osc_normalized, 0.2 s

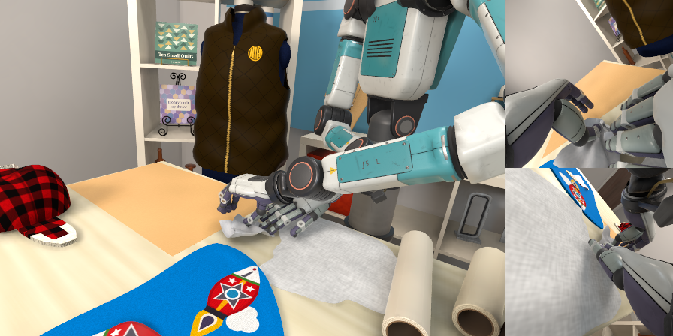R 259 153 758, 12 -15 -98, 97 22 8, 26, tips 55 104 75, 27 139 92, 4 150 97, -18 141 93, -39 120 81. L 407 137 806, 27 -30 -92, -64 66 -40, 33, tips 15 -23 122, 21 -70 123, 4 -70 123, -13 -70 119, -27 -72 108. Camera 481 741 1122, -15 -93 -32, -99 14 6

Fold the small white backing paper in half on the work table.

[0.000, 0.000, 0.000, 0.000, 0.000, 0.000, 0.77, 0.000, 0.000, 0.000, -0.003, -0.006, 0.006, 0.000, 0.000, 0.000, 0.000, 0.000, 0.000, 0.000, 0.000, 0.000, 0.004, 0.007, -0.001, 0.000, 0.000, 0.000, 0.64, 0.002, -0.007, -0.001, 0.000, 0.000, 0.000, 0.000, 0.000, 0.000, 0.000, 0.000, 0.000, 0.000, 0.000, 0.000]
